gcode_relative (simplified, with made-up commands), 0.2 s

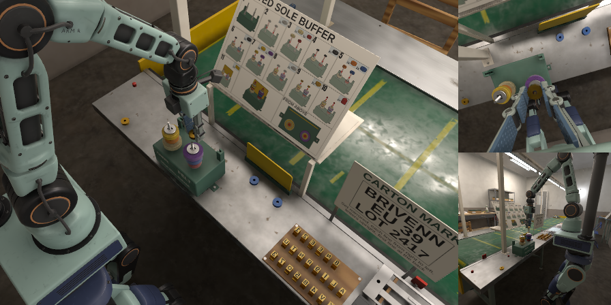R 412 8 245, 7 0 -100, -2 -100 0, 28. Base. Camera 36 -508 1060, 40 41 -82, 72 -70 0

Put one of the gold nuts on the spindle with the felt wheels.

G91 G1 X-5.8 Y0.8 Z-6.4 A0.0 B0.0 C0.0 S16.8
